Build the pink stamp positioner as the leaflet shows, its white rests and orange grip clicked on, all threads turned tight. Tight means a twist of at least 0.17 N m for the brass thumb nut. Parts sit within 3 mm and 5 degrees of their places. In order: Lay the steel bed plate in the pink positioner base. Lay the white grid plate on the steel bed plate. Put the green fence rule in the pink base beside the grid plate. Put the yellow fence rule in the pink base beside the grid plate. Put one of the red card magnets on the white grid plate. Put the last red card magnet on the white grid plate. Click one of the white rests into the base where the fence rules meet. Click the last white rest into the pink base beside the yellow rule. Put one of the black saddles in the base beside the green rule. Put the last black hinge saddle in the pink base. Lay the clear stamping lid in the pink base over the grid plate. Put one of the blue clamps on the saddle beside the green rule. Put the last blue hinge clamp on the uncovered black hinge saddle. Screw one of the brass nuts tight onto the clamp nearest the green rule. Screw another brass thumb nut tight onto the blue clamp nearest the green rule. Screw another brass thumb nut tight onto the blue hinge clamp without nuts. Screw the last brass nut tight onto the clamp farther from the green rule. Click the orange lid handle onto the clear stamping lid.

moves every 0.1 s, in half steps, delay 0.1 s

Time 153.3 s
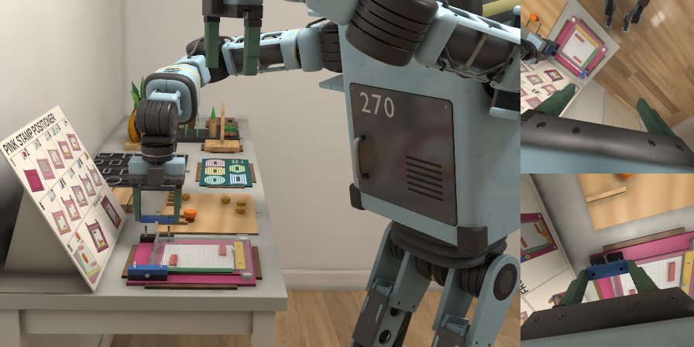C513 R450607582500600499600500506070e470529653 L489522519500600500556500417110e544499476

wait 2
R500502500
R500506500
R501512502
R501516502
R500520500
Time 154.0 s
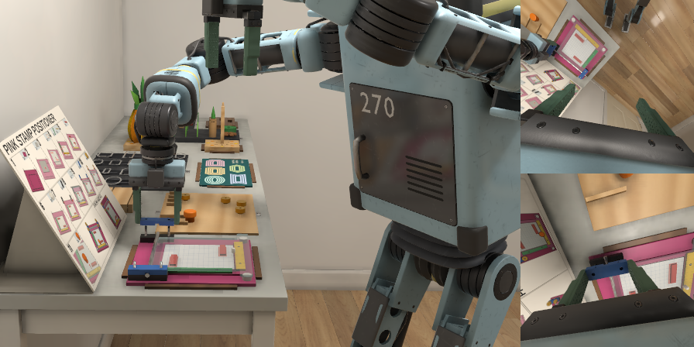C513 R451609582500600499600500506070e470530653 L490522519500600500556500417110e544499476

R500520500
R498522501500498500500
R498520501
R501514502
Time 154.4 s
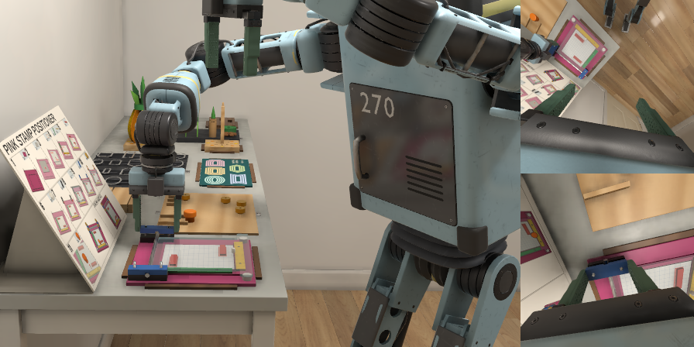C513 R450614582500600499600500507070e470531652 L490522519500600500556500417110e544499476

R501508502e498496496
hold
hold
hold
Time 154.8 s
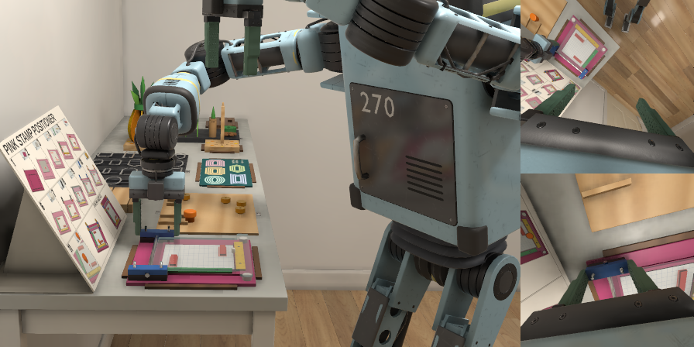C513 R450615582500600499600500506070e470531651 L490522519500600500556500417110e545499476

R500500500500500500510
R500500500500500500508
hold
hold
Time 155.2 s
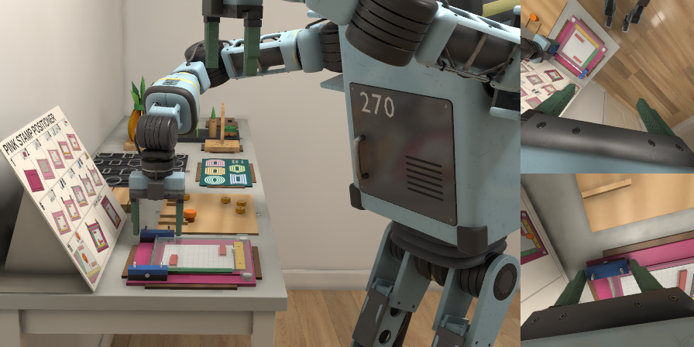C513 R450615582500600499600500506078e470531651 L489522519500600500556500417110e544499476

R500496500
R500492500
R502484504
R507474510
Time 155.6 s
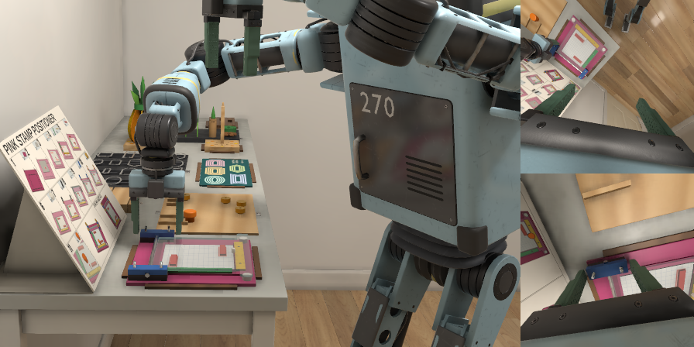C513 R451614582500600499600500506078e470531652 L489522519500600500556500417110e544499476

R519470524500498500500
R532474542500496500500
R547482561500496500495
R559490577499494498500
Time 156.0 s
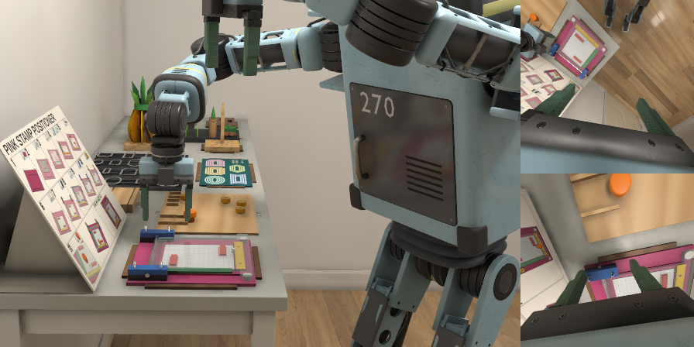C513 R456608589500600499600500508078e472528659 L489522519500600500556500417110e545499476

R566496585501492497495
R566500585502492499500
R567502587502494499495
R567504587500494500500
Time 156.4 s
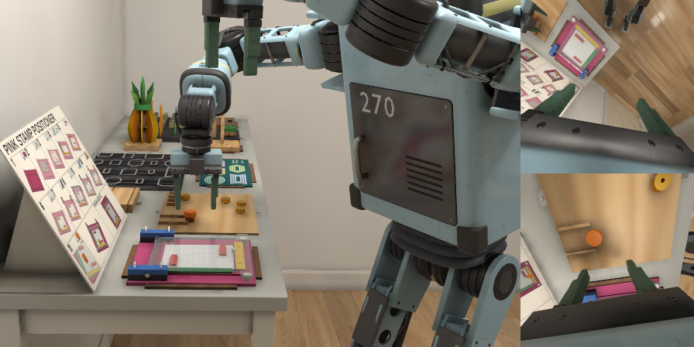C513 R470607607500600500599500514063e483524676 L489522519500600500556500417110e545499476

R566506585500492500495
R567508587502492499500
R561510581502494499495e575466551
R550514569e567474540
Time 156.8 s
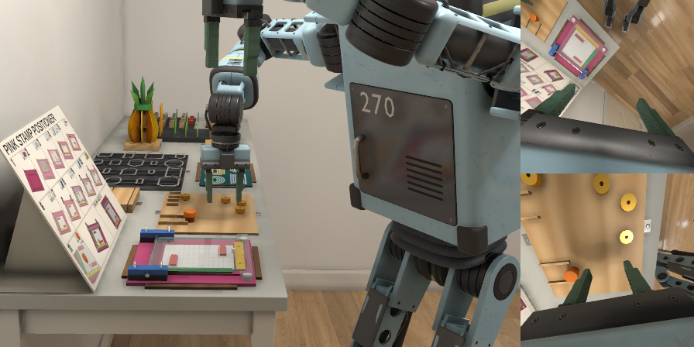C513 R484609626500600500598500519053e500517690 L490522519500600500556500417110e544499476

R537514551499498498495
R525516532
R513512516500498500495
R503508505
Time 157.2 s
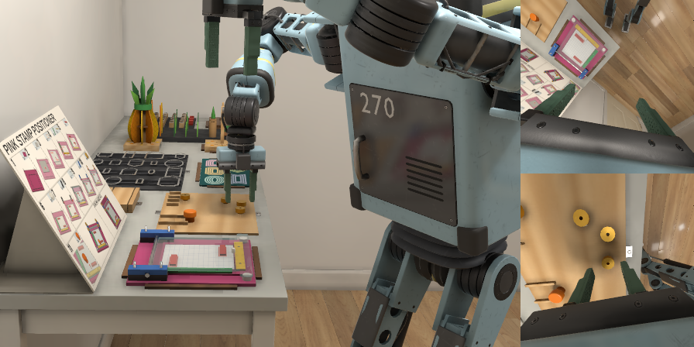C513 R491612636501600500598499520043e511513696 L490522519499600500556500417110e544499476

R501504502500500500495
R500502500
R500500500500500500496
hold
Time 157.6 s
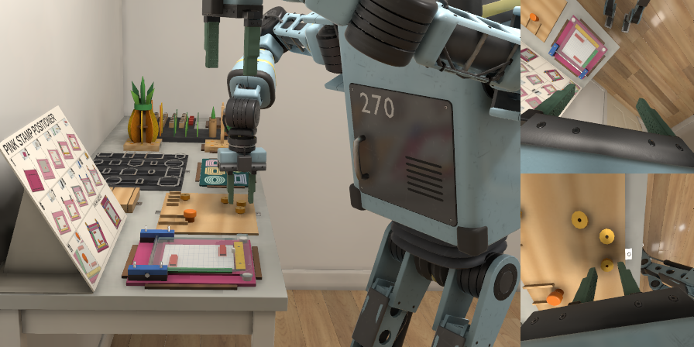C513 R491613637500600500598500521034e511512696 L490522519500600500556500417110e544499476

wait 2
R500506500
R500512500502498499500
R500518500502496499500
R498522501500496500500
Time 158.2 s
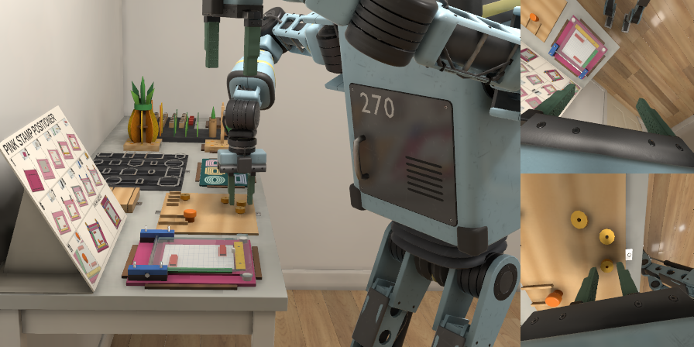C513 R491614636501600500598499522034e510513696 L490522519500600500556500417110e544499476

R498518501
R500512500501500502494
hold
R500502500500500500494
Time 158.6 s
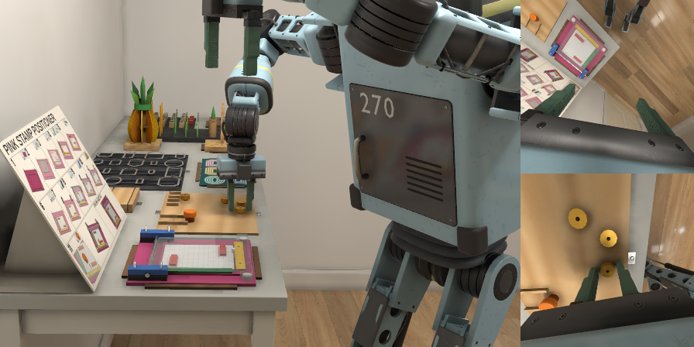C513 R491618637500600501597500523031e507514694 L489522519500600500556500417110e544499476

R499500498500500500494
R500500500500500500494
hold
R500498500500500500494
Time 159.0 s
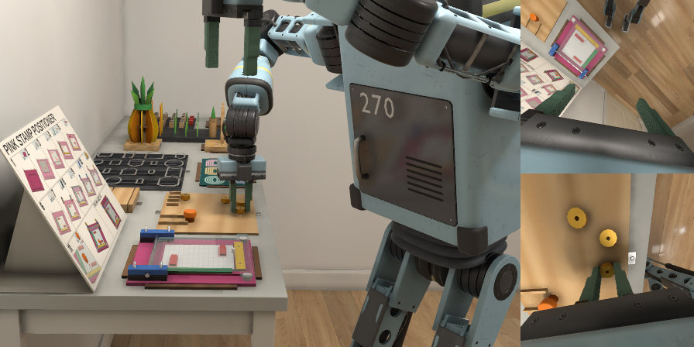C513 R491618636500600501597500523024e507515694 L489522519500600500556500417110e544499476

R500494500
R499488498
R495480491500494500500
R493472481500486500500
